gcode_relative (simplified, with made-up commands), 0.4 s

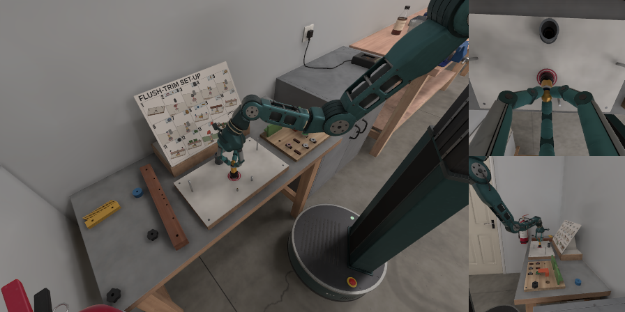R 564 158 99, 0 0 -100, -85 -53 0, 14, tips 0 -15 152, 12 7 152, -14 8 153. Base. Camera 340 663 709, 27 -63 -72, -94 -35 -5

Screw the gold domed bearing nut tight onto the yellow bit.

G91 G1 X-0.4 Y-0.1 Z0.0 A-0.1 B0.3 C25.2 S21.7
M100 (thumb) 0.0 -4.7 0.3
M100 (index) 3.7 2.5 0.3
M100 (middle) -3.5 1.9 -0.2
